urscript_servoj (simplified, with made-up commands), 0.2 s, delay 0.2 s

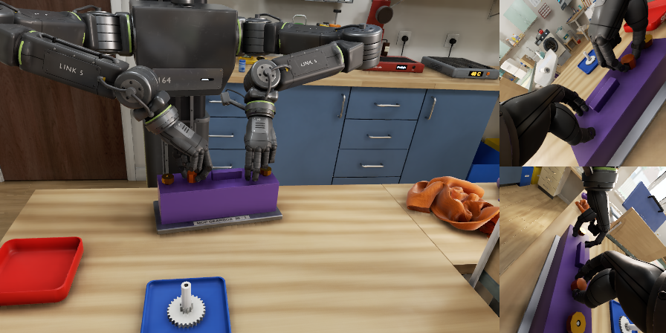R joints 103 43 -111 115 90 -38 6, 463 -55 105, 0 -1 -100, 41 91 -1, 14, tips 12 27 104, 21 53 105, 5 53 105, -8 34 52, -18 33 47. L joints 97 42 -105 126 51 -66 78, 468 73 100, 0 0 -100, -96 30 0, 28, tips 12 -19 104, 20 -59 105, 5 -60 105, -8 -34 56, -18 -33 50. Torso joints 714. Base. Camera 1121 -181 481, -83 32 -47, 32 94 7
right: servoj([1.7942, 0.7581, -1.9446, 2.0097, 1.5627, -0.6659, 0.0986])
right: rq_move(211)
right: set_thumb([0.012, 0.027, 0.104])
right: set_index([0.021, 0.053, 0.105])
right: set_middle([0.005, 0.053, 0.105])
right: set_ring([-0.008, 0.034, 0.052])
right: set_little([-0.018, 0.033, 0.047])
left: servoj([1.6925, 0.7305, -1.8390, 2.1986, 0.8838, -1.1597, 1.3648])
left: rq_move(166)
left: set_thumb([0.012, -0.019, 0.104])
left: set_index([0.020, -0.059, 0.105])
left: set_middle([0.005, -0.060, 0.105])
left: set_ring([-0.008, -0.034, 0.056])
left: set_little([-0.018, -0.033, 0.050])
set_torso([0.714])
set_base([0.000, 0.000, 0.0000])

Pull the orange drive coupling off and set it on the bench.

right: servoj([1.8105, 0.7652, -1.9317, 2.0178, 1.5813, -0.6827, 0.0974])
right: rq_move(255)
right: set_thumb([0.015, 0.042, 0.099])
right: set_index([0.019, 0.044, 0.102])
right: set_middle([0.005, 0.045, 0.101])
right: set_ring([-0.008, 0.035, 0.051])
right: set_little([-0.018, 0.034, 0.046])
left: servoj([1.6823, 0.7282, -1.8461, 2.1980, 0.8705, -1.1581, 1.3710])
left: rq_move(225)
left: set_thumb([0.014, -0.033, 0.101])
left: set_index([0.019, -0.053, 0.104])
left: set_middle([0.005, -0.052, 0.103])
left: set_ring([-0.008, -0.034, 0.054])
left: set_little([-0.018, -0.033, 0.048])
set_base([0.000, 0.000, -0.0002])
